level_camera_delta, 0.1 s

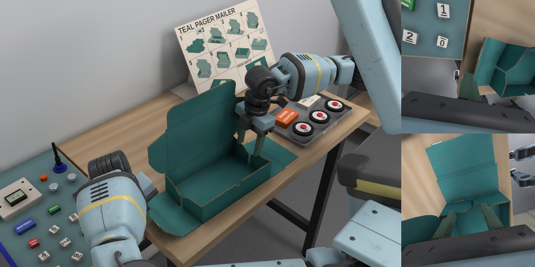R 143 752 901, -8 100 -3, 63 3 -78, 57. L -127 760 637, 25 95 21, 71 -32 62, 0. Base. Camera 824, 0 62 79, 100 -1 0

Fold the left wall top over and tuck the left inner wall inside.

R501509500499500498501 L511482513501500500501
